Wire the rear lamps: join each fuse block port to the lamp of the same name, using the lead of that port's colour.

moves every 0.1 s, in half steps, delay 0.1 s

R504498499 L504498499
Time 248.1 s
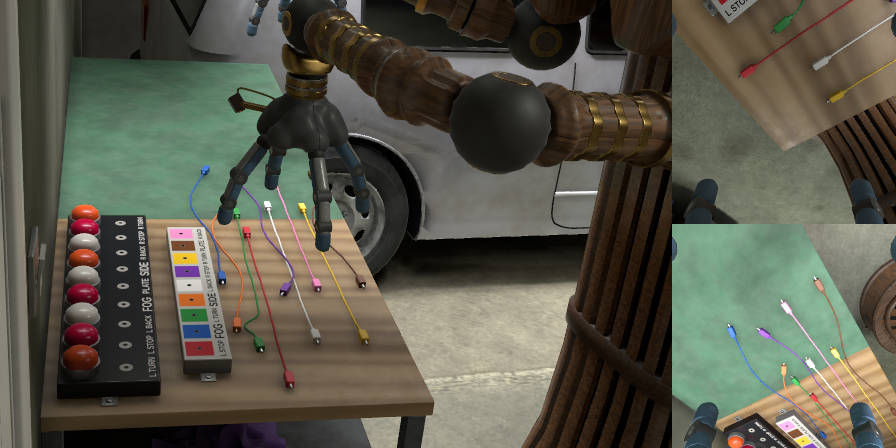C525 R493642810500600500538500408195t500390679i609500679m500609679r391500679e494574706 L499659603500600500462500592195t500610679i610500679m500390679r390500679e554588513

Rt500506500i494500500m500494500r506500500 L504498499500490500500
Rt500512500i489500500m500489500r511500500 L504498499500472500500
Rt500511500i489500500m500489500r511500500 L504500499500450500500
Rt500508500i489500500m500489500r511500500 L502498500500432500500
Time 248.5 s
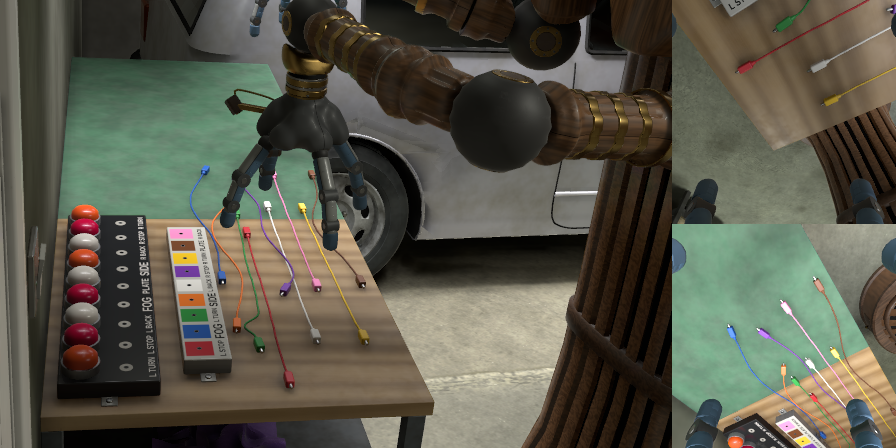C525 R493643810500600500538500408178t500401679i599500679m500599679r401500679e494574706 L499659603500600500443500582195t500610679i610500679m500390679r390500679e554587513

Rt500506500i489500500m500489500r511500500 L502498500500422502500
Rt500505500i489500500m500489500r511500500 L504498499500418502500
Rt500506500i489500500m500489500r511500500 L503498497500418500500
Rt500507500i489500500m500489500r511500500 L503498497500418500500
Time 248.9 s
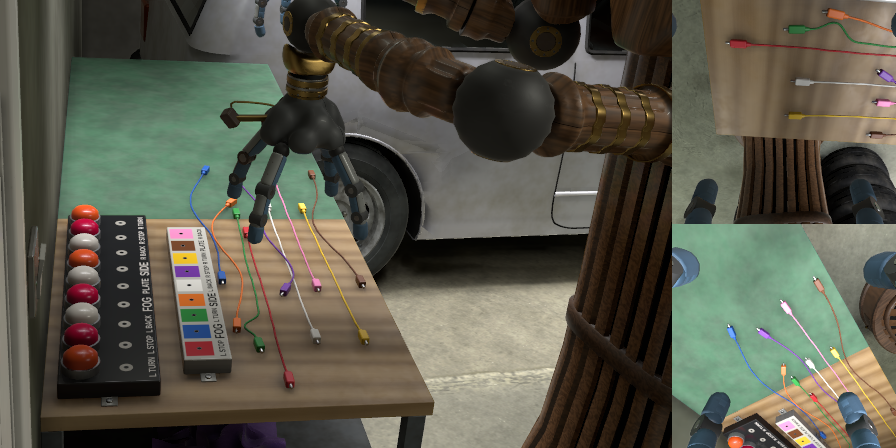C525 R493642810500600500538500408157t500409679i586500679m500586679r414500679e494574706 L499659602500600500406500534195t500610679i610500679m500390679r390500679e554584514

Rt500508500i489500500m500489500r511500500 L504498499500428500500
Rt500508500i489500500m500489500r511500500 L504498499500446500500
Rt500508500i489500500m500489500r511500500 L507498494500464500500
Rt500509500i489500500m500489500r511500500 L515498486502476500500
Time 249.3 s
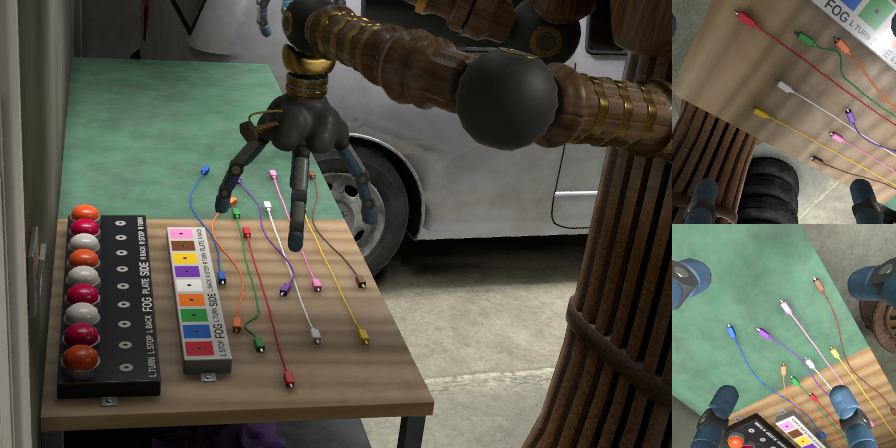C525 R493643810500600500538500408134t500419679i573500679m500573679r427500679e494574706 L499659602500600500400500491195t500610679i610500679m500390679r390500679e555581514

Rt500509500i488500500m500488500r512500500 L530500472504478499500e519512469
R503496497t500509500i488500500m500488500r512500500 L547500454503476497500
Rt500510500i488500500m500488500r512500500 L562498440503474497500
Rt500511500i487500500m500487500r513500500 L572498431505472497500
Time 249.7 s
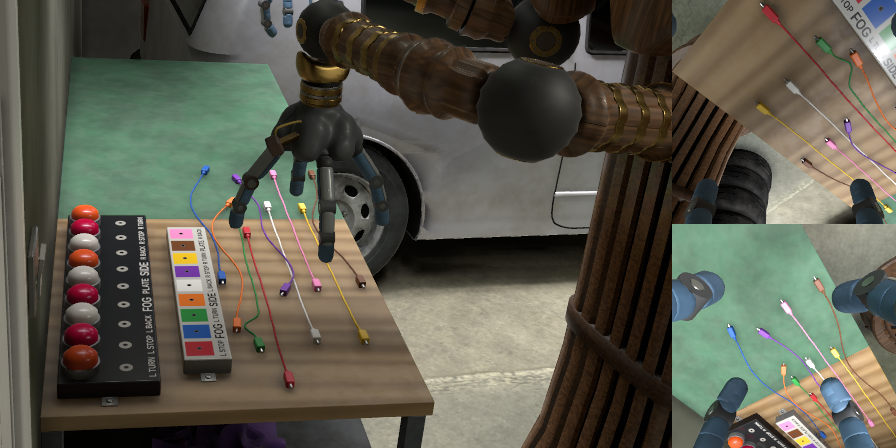C525 R493642810500600500538500408111t500429679i560500679m500560679r440500679e494574706 L506659595501600502403501476195t500610679i610500679m500390679r390500679e559582507

Rt500512500i487500500m500487500r513500500 L577500426505472497500
Rt500513500i487500500m500487500r513500500 L576500424503472497500
Rt500513500i487500500m500487500r513500500 L575500427503472497500
Rt500513499i487500499m500487499r513500499 L575500427505472497500
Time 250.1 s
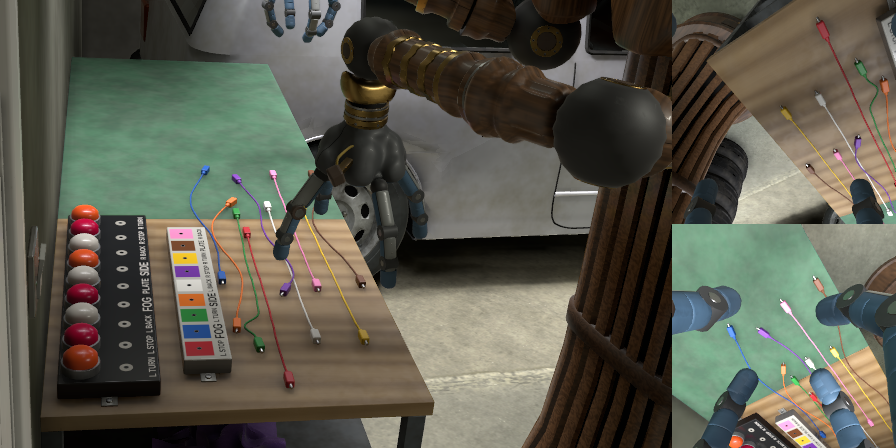C525 R493642810500600500538500408076t500447679i543500679m500543679r457500679e494574706 L524659577501600506412504453195t500610679i610500679m500390679r390500679e581580486

Rt500513499i493500499m500493499r507500499 L574500425505472497500
Rt500513500i495500500m500495500r505500500 L576500424503472497500e601508443
Rt500511500 L577500426504472499500
Rt500505498i487500496m500487496r513500496 L577500426504472499500
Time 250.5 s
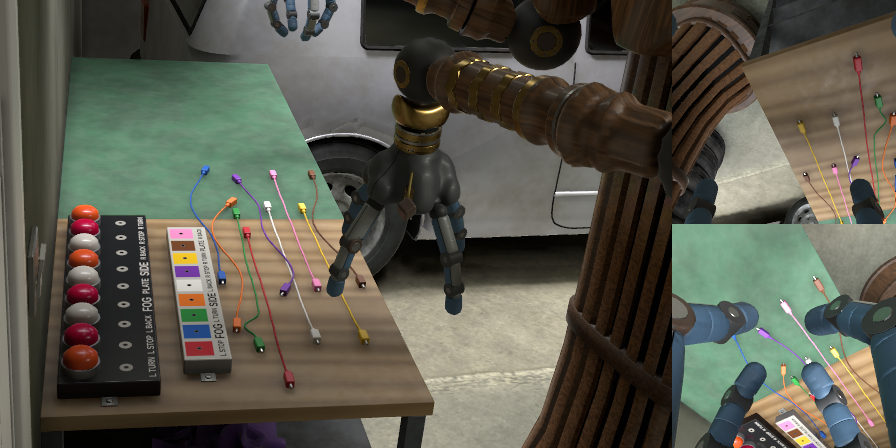C525 R493642810500600500538500408052t500463679i535500679m500535679r465500679e494574707 L540659561500600510424506435195t500610679i610500679m500390679r390500679e605581473

Rt500502500i499500500m500499500r501500500 L577500426504472499500
Rt500505498i494500497m500494497r506500497 L577500426504472499500
Rt500512496i487500494m500487494r513500494 L577500426506470499500
Rt500499501i502500501m500502501r498500501 L574500425506472499500
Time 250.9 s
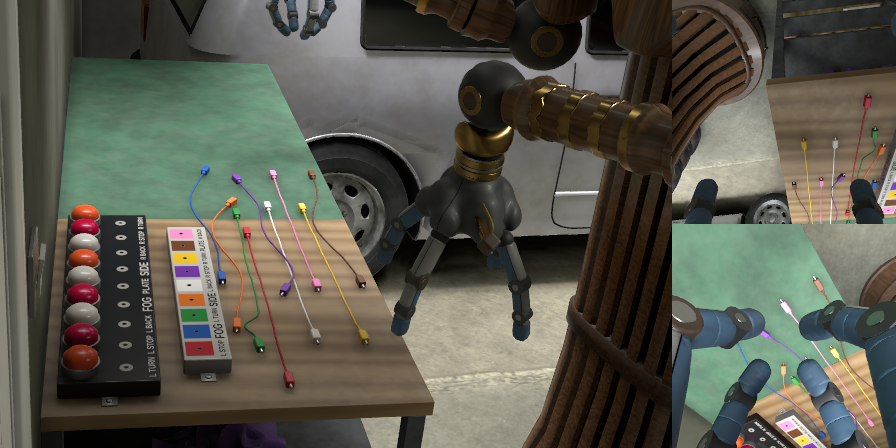C525 R493642810500600500538500408036t500470676i526500676m500526676r474500676e494574707 L556659545497599514441509420195t500610679i610500679m500390679r390500679e635582465

Rt500496502i508500503m500508503r492500503 L574500425504472499500e636518494
Rt500494503 L577500426504472499500
L575502428504472499500
L574502431502472500500
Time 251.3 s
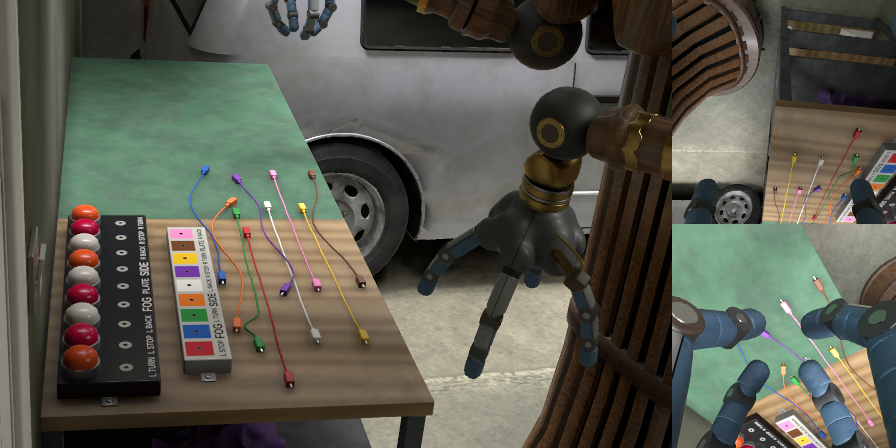C525 R493642810500600500538500408047t500466679i533500678m500533678r467500678e494574707 L572660529493598516459512409195t500610679i610500679m500390679r390500679e668586466

L565500437502472501500
L555500448502472501500
L541500464502476501500
L525500477502484500500
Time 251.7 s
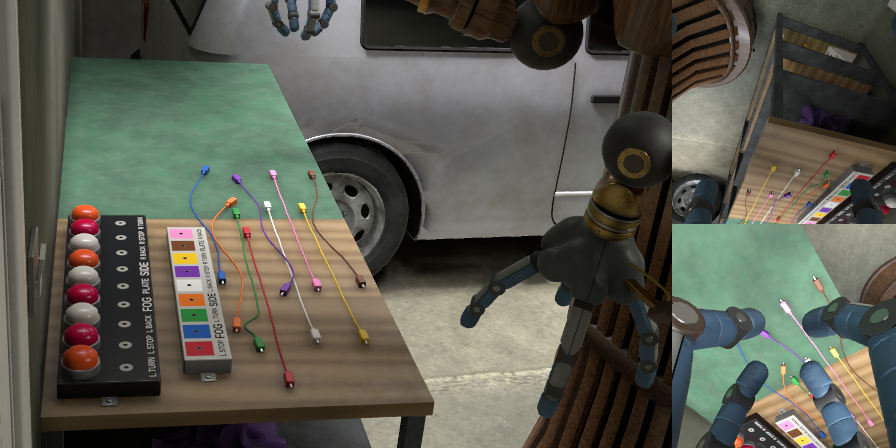C525 R493642810500600500538500408048t500466679i533500678m500533678r467500678e494574707 L584660518488598517479514403195t500610679i610500679m500390679r390500679e691588473

L513500487500490500500
hold
hold
L502498501
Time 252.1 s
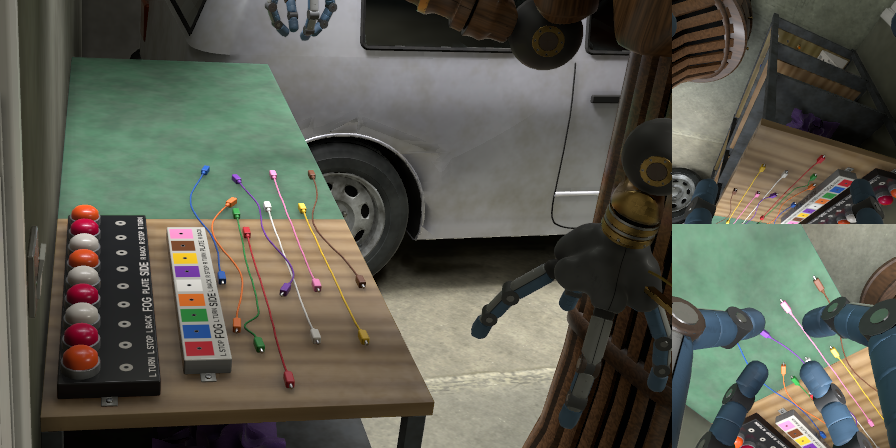C525 R493642810500600500538500408048t500466679i533500678m500533678r467500678e494574706 L585660516488598517483514403195t500610679i610500679m500390679r390500679e694588474

hold
hold
hold
R506496501 L504498499
hold
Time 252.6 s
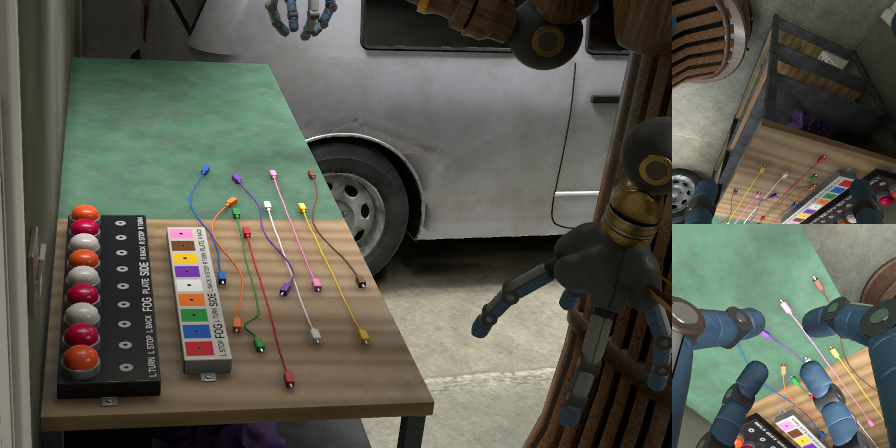C525 R493642810500600500538500408048t500466679i533500678m500533678r467500678e494574706 L585660516488598516483514403195t500610679i610500679m500390679r390500679e694588474

hold
L504500501
hold
B500501498
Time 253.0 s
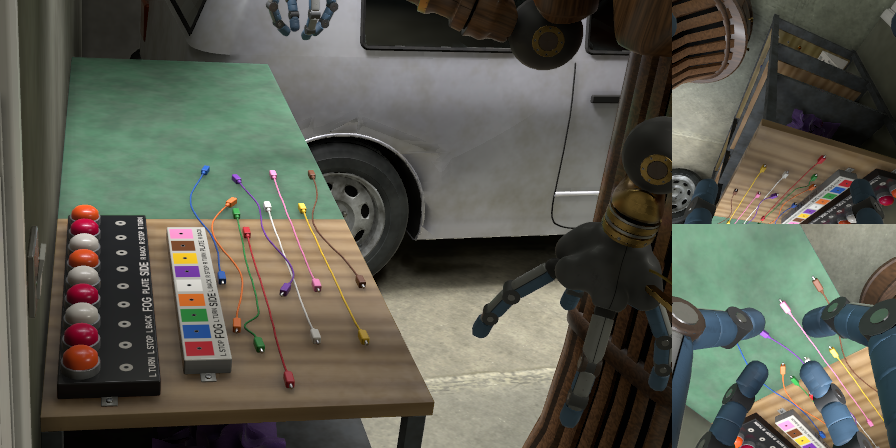C525 R493642810500600500538500408048t500466679i533500678m500533678r467500678e494574707 L586660516488598516483514403195t500610679i610500679m500390679r390500679e695588475

B500508488
B499520470
B499531454
L506502492502500500500 B499535449
